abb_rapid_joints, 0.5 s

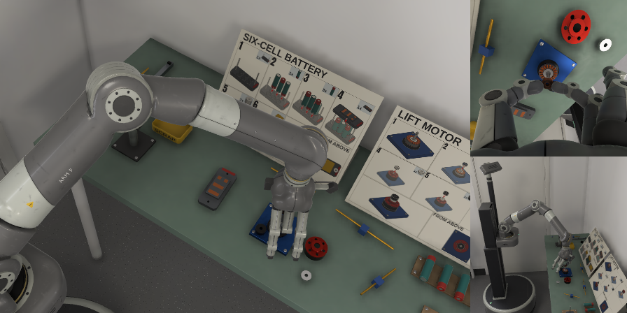R joints 13 51 -40 80 15 72 73, 574 -394 883, 0 0 -100, -89 -46 0, 14, tips 0 -22 159, 30 106 170, 0 16 161, -30 106 170. Torso joints 718. Camera -72 -502 1984, 54 22 -81, 50 -86 10
MoveAbsJ [13.2,51.4,-39.5,79.7,15.0,71.8,73.5], vmax, fine, tool0;
g_MoveTo 13.8;
Set_thumb [0.0,-21.5,158.5];
Set_index [30.3,105.8,170.5];
Set_middle [0.0,15.6,160.8];
Set_ring [-30.3,106.4,170.1];
Set_torso [718.3];

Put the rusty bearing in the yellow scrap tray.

MoveAbsJ [3.8,42.8,-40.6,83.6,8.3,76.0,73.4], vmax, fine, tool0;
g_MoveTo 0.0;
Set_thumb [0.0,-11.5,152.6];
Set_index [30.3,97.6,175.0];
Set_middle [0.0,-0.5,151.7];
Set_ring [-30.3,97.1,174.7];
